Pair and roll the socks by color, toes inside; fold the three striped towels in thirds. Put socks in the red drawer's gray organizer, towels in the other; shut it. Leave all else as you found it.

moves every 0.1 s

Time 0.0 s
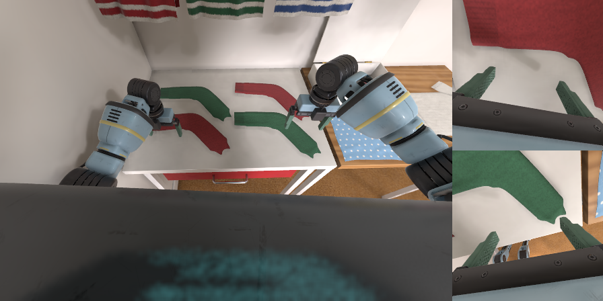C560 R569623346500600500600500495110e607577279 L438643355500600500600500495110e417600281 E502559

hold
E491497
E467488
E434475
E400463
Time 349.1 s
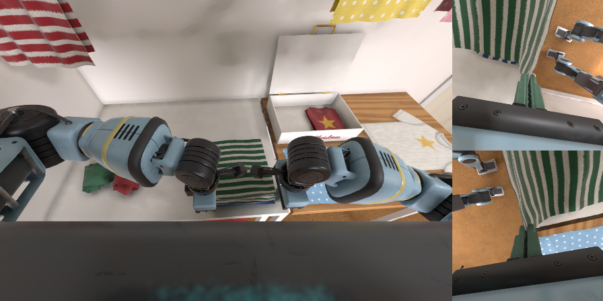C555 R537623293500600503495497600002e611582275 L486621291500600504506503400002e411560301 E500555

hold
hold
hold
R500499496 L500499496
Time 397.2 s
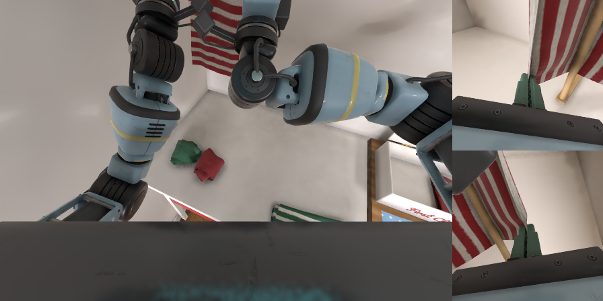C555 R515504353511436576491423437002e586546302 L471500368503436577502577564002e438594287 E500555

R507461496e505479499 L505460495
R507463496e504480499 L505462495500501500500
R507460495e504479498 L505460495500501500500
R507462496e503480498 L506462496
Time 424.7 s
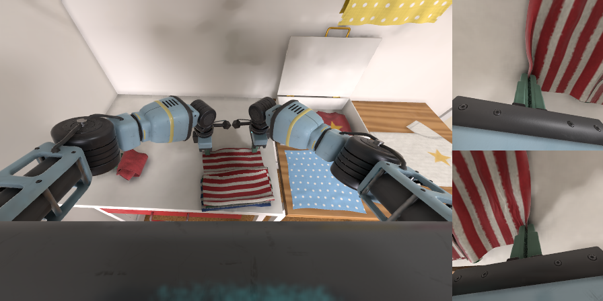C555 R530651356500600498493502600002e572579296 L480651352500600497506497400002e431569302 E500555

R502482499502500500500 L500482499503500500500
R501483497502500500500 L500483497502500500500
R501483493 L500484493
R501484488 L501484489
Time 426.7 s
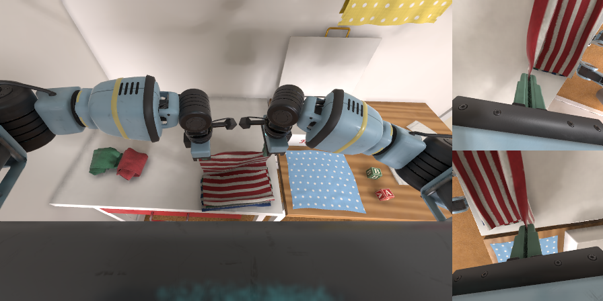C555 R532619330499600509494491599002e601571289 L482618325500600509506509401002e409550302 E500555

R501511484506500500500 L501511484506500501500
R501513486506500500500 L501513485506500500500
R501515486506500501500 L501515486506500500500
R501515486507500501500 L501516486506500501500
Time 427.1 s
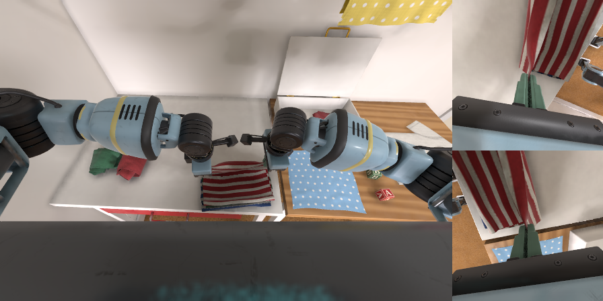C555 R533625323498598520494480598002e605574285 L483624318499598520507520402002e409553301 E500555

R501515486507500500500 L502515485506500501500
R501514486506500500500 L501514485507500501500
R501514486506500501500 L501515486507500500500
R501515486506500501500 L501515486506500500500
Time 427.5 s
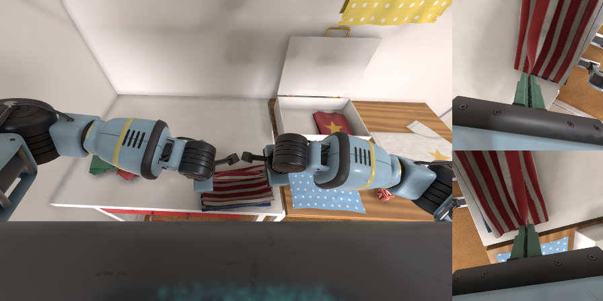C555 R533631317498596528494472596002e608578280 L483630312498596528507528404002e410557301 E500555

R501514486507500500500 L501514485506500501500
R501513486507500500500 L501514485507500501500
R501513486507500500500 L501514485507500501500
R501513487507500501500 L502514486507500500500e509511499
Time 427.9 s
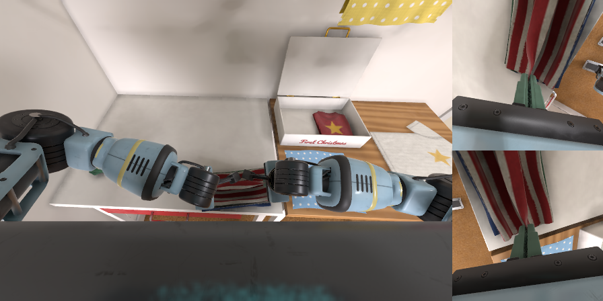C555 R533637310498592539494461592002e610583275 L483636305497592539506539408002e413563300 E500555

R501514486507500501500 L501514486507501500500
R502514486507500500500 L501513486507501501500
R501514486507500500500 L501514485507500501500
R501511488506500500500 L501512487506500501500
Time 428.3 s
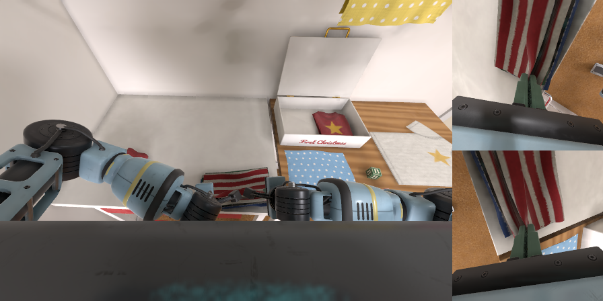C555 R534643305497588548494452587002e612587270 L484643299497588548506548413002e417569300 E500555

R500506493 L501507492504500500500
R500502498501500500500
hold
hold
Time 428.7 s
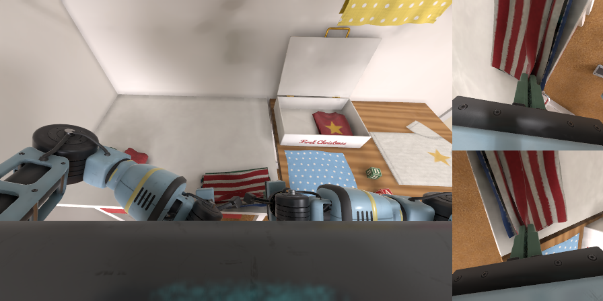C555 R534644304497587550494450586002e612589268 L484644298497586550506550414002e419572299 E500555

R501499498497500500519 L499499499496500500519
R501498497493500500500 L500498497493500500500
R500498497492500499500 L500498496492500500500
R500499496491500499500 L500499495491500499500
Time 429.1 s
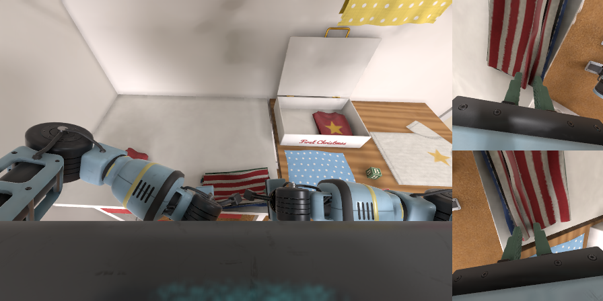C555 R534644303497590543494457590021e612588269 L484643297497590543506543410021e417571299 E500555

R500499492490500500500 L501499493490500499500
R501499490489500500500 L501500491489500499500
R501501489489500499500 L501501490489500499500
R501501489489500499500 L501501489488500499500
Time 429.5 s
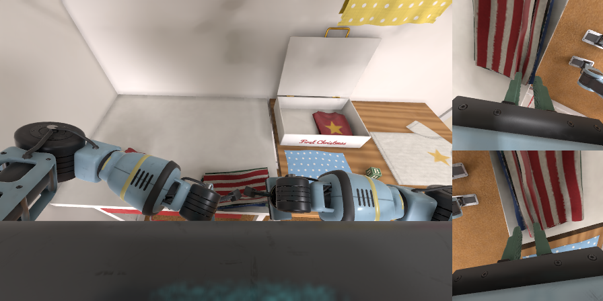C555 R534644298498596527494473596021e612586271 L484643293498596526506526404021e414569299 E500555

R500501489488500499500 L501501488488500499500e497497501
R500500490489500499500e498496507 L501500489489500499500
R500496493493500499500 L500496494493500500500
R501491497 L500492498
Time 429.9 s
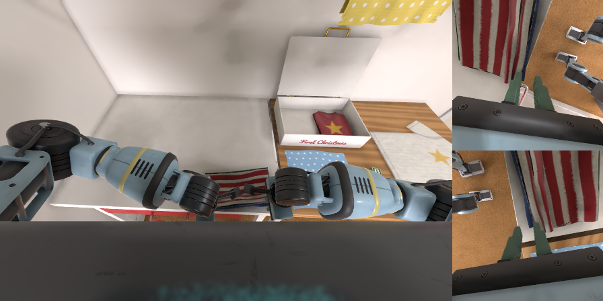C555 R534642294499599514494486599021e611585273 L485642289499599514506514401021e413568299 E500555

R501490498 L500490498
R500490499 L500490498
R500490499 L500490499
R500490499 L500490499
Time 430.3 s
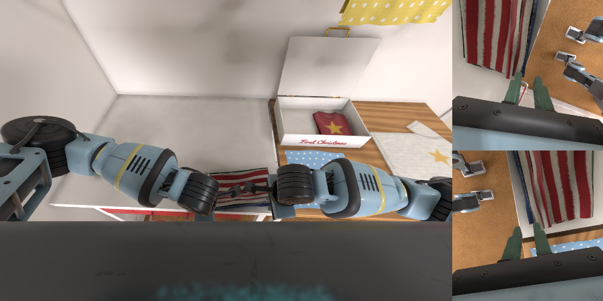C555 R534638294499599514494486599021e611583274 L484637289499599514506514401021e413566299 E500555

R500490499 L500490499
R500490498 L501490499
R500490499 L500490499
R500490499 L500490499
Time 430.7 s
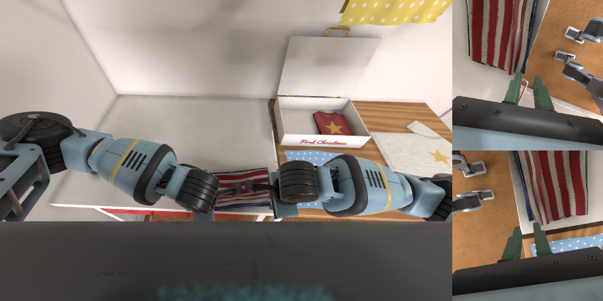C555 R534634293499599514494486599021e611582275 L484633288499599514506514401021e412564300 E500555

R500490499 L500490499
R500491499 L501490499
R500494499 L500494499
hold
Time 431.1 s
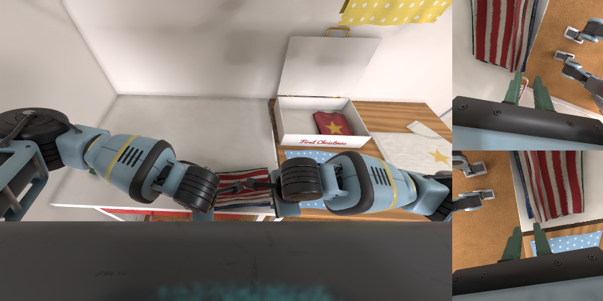C555 R534630293499599514494486599021e612581276 L484630288499599514506514401021e412562301 E500555

R500500500 L500500500
hold
R500500501500500500496 L500500501500500500496
R499502506498500500500 L500502506499500499500
R499504511497500500496 L500504511497499499496
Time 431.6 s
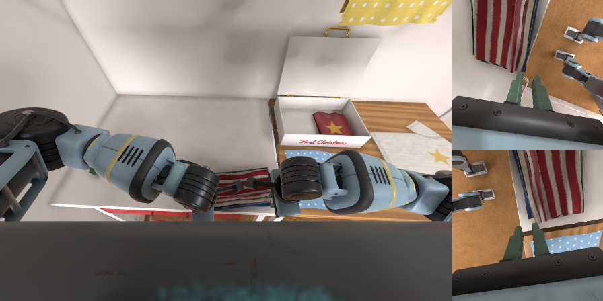C555 R534631294499599513494487599017e611581276 L485630289499599513506513401017e412562301 E500555

R498505513496500500500 L500505514496499500500
R498504513496499500496 L499504514496500500496
R499504513496500500500 L499504513496500500500
R499504513496500500497 L499505513496500500497
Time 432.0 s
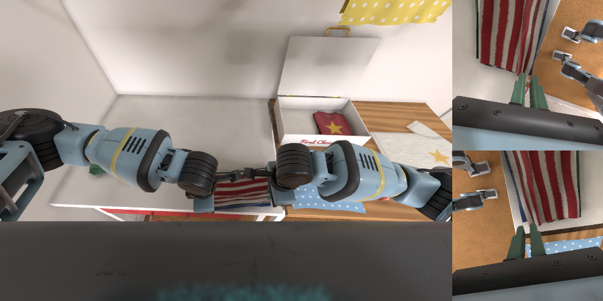C555 R534633299500600507494493600010e609580278 L484632294499600507507507400009e410562300 E500555

R498504513496500500500 L500505513496500499500
R498504514497500500497 L500504514496500499497
R498505513497500500500 L500504514497500500500e501497501
R498505513496500500500 L500505513497500500500
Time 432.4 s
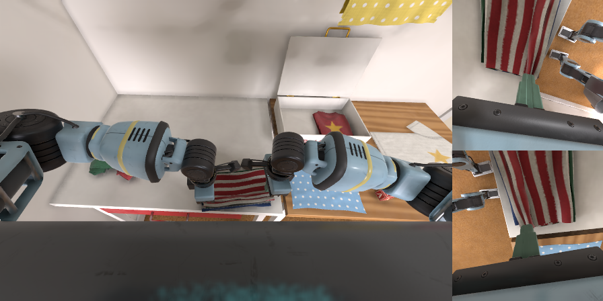C555 R533635305500600502493498600000e607580280 L484634300500600501507501400000e410562300 E500555

R499504513496500499500 L500505513496500500500
R499505513496500499500 L499505513496500499500
R499507510497500500500 L499507510497500499500
R500510506497500500500 L499510506497500500500
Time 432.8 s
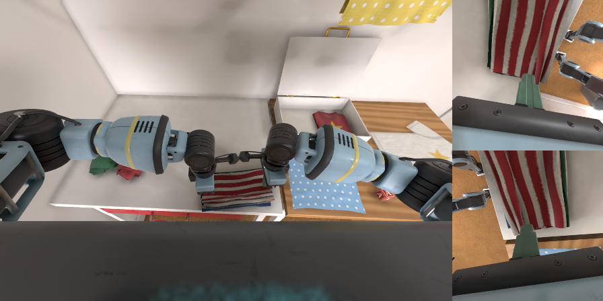C555 R533637311500600496493504600000e604581282 L484637305501600496507496400000e410562300 E500555

R500512504497500500500 L500511504497501500500
R499512504497500500500 L500512504497500500500
R499513503498500500500 L500513503498500500500
R500514501 L500514501
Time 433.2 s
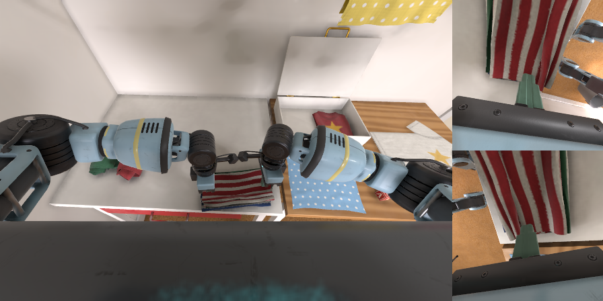C555 R532642312500600492493508599000e601582283 L484641307500600491507491401000e412565299 E500555

R501515500 L500515500
R500515499 L500515500
R500515500 L500515500
R500514500 L500514501
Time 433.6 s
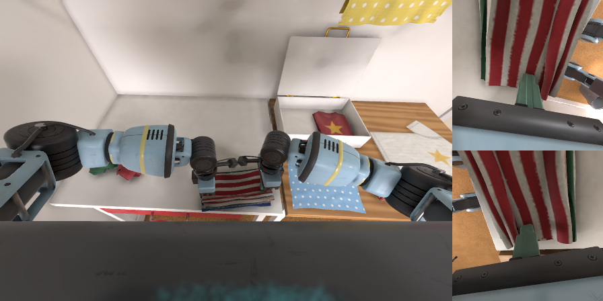C555 R533649312501600491493509599000e601585281 L484648307500600491506491401000e413569298 E500555

R500509500 L500509500
hold
hold
hold
hold
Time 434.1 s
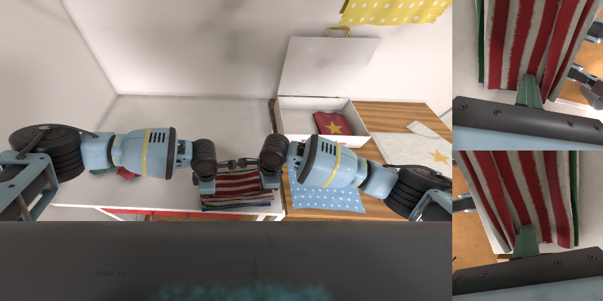C555 R533651312501600492493508599000e600586281 L484650307500600492506492401000e413570298 E500555

R500500495500500500540 L500501495500500500540
R500500491500500500540 L500501490500500500540e499499500
R501500488500500500540 L501501487499500500540e499499500
R501500489500500500540 L501500487499500500540
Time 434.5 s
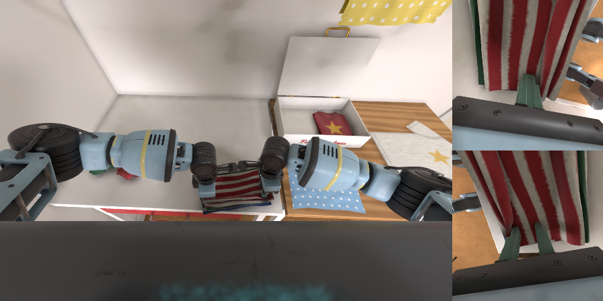C555 R533651309501600492493508599034e601586280 L485650304500600492506492401000e413570298 E500555

R502501489 L501500487500500500540
R502501489 L500500489500500500540
R501501493 L500501493500500500536
hold
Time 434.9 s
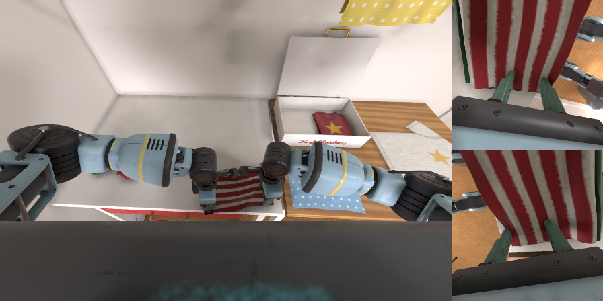C555 R533650305501600492493508599060e603586279 L485650300500600492506492401053e412570298 E500555

hold
hold
R501492500501500500500 L499492501501500500500
R501482499502500500500e506491503 L499483501503500500500
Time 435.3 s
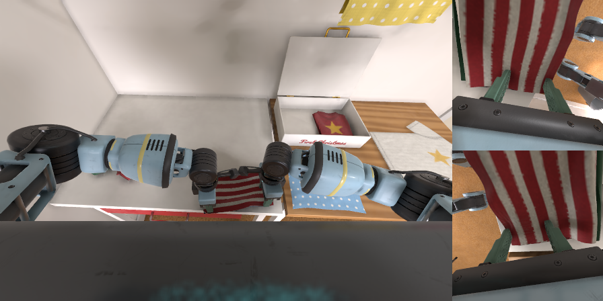C555 R533649305501600493493507599060e603586278 L485648299500600492506492400060e412570298 E500555

R500476500504500500500e507488504 L500477501504500500500
R500477500504500500500 L500476499504500500500
R500477500504500501500 L500476500504500500500
R500477500503500500500 L500478500503500501500
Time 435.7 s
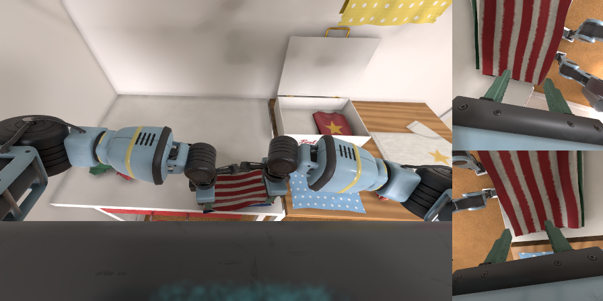C555 R533639305500600499493501600060e606582280 L485638300500600499506499400060e410564299 E500555

R500477500504500500500 L501478500503500501500
R500479500504500500500 L501479500503500500500
R501487500 L500486500
L499496499501500500500
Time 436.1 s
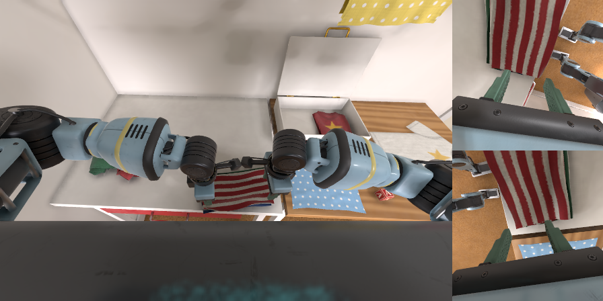C555 R533631305500600504493496600060e607579281 L485630300500600503506503400060e410560300 E500555

L500500500
hold
hold
hold
B497500500
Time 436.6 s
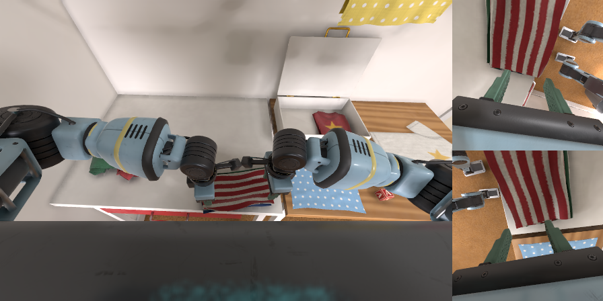C555 R533631305500600503493497600060e607579281 L485630300500600503506503400060e410560300 E500555

B489501499
B477503498
B465505496
B454506495
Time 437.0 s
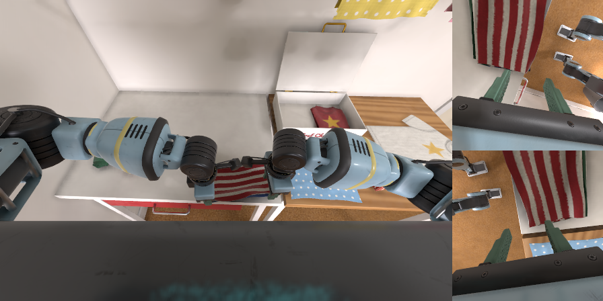C555 R533631305500600503493497600060e607579283 L485630299500600503506503400060e410560302 E500555

B446507495
B440507494
B436508494
B435508494
